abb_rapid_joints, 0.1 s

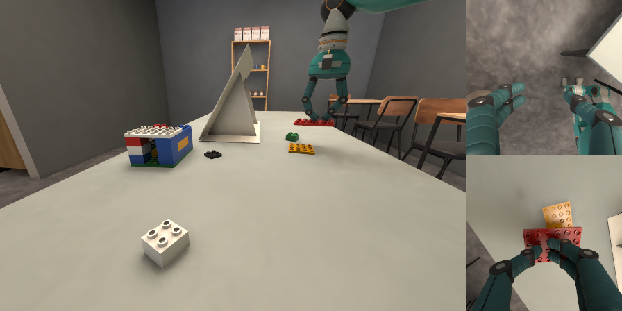R joints 91 99 -58 97 99 -87 -16, 504 -446 91, 0 -1 -100, 78 62 -1, 7, tips 0 -12 145, 12 13 147, -12 13 147. L joints 136 125 -83 132 -67 100 -52, 330 391 196, 0 0 -100, 0 -100 0, 60, tips 0 39 145, 12 -38 147, -12 -38 147. Torso joints 310. Base. Camera 171 -39 152, 85 -39 -35, -42 -91 0
T_ROB_R: MoveAbsJ [90.9,98.6,-57.8,96.8,98.9,-87.3,-15.5], vmax, fine, tool0;
T_ROB_R: g_MoveTo 7.2;
T_ROB_R: Set_thumb [0.0,-11.6,145.5];
T_ROB_R: Set_index [11.5,12.8,146.7];
T_ROB_R: Set_middle [-11.5,12.6,146.6];
T_ROB_L: MoveAbsJ [136.1,124.6,-82.9,131.5,-66.5,100.3,-52.0], vmax, fine, tool0;
T_ROB_L: g_MoveTo 60.4;
T_ROB_L: Set_thumb [0.0,39.3,145.3];
T_ROB_L: Set_index [11.5,-38.2,146.6];
T_ROB_L: Set_middle [-11.5,-38.2,146.6];
Set_torso [310.4];
Set_base [0.0,0.0,0.0];

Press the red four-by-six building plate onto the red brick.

T_ROB_R: MoveAbsJ [94.8,92.9,-57.3,101.1,97.5,-90.2,-8.8], vmax, fine, tool0;
T_ROB_R: g_MoveTo 0.0;
T_ROB_R: Set_thumb [0.0,7.9,135.0];
T_ROB_R: Set_index [11.5,-2.8,139.7];
T_ROB_R: Set_middle [-11.5,-2.9,139.6];
T_ROB_L: MoveAbsJ [136.1,124.6,-82.8,131.5,-66.4,100.3,-52.0], vmax, fine, tool0;
T_ROB_L: Set_thumb [0.0,39.1,145.4];
T_ROB_L: Set_index [11.5,-38.9,146.5];
T_ROB_L: Set_middle [-11.5,-38.9,146.5];
Set_base [0.3,0.0,0.0];
